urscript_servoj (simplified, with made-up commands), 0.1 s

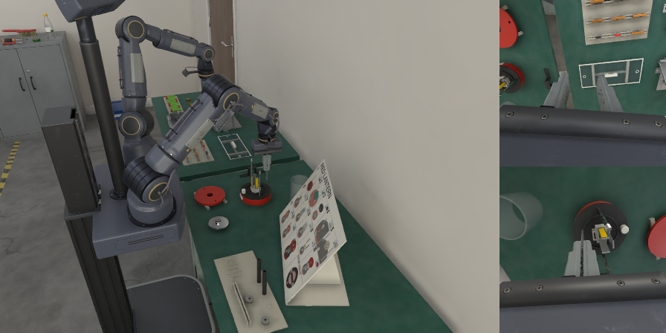R joints -27 57 -3 76 -19 57 -48, 524 15 156, 0 -1 -100, -100 8 0, 1. L joints -22 7 -42 102 -15 66 -26, 380 372 308, 0 0 -100, 20 98 0, 40. Torso joints 585. Base. Camera 59 -1211 983, 26 81 -53, 95 -31 -1
right: servoj([-0.4697, 1.0015, -0.0464, 1.3307, -0.3403, 0.9889, -0.8349])
right: rq_move(252)
left: servoj([-0.3851, 0.1262, -0.7357, 1.7794, -0.2624, 1.1570, -0.4492])
left: rq_move(162)
set_torso([0.585])
set_base([0.000, 0.000, 0.0000])

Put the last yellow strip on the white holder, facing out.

right: servoj([-0.4951, 1.0492, -0.0268, 1.3648, -0.3582, 0.9258, -0.8429])
right: rq_move(255)
left: servoj([-0.3851, 0.1279, -0.7352, 1.7778, -0.2616, 1.1574, -0.4488])
